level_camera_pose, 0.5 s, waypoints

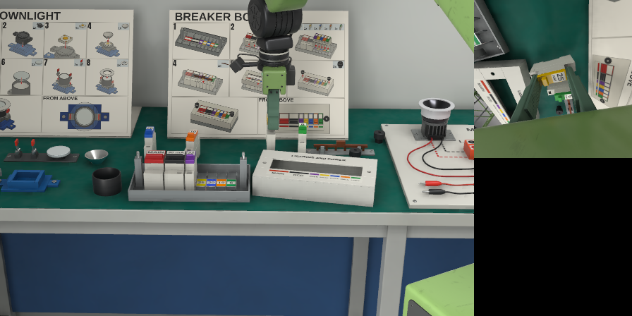R 77 672 1587, 0 100 0, 0 0 100, 44. Base. Camera 744, 0 43 90, 100 0 0
R519668647500600500500500600044 B500500500

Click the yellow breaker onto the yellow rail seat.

R499651625499600500502500600033
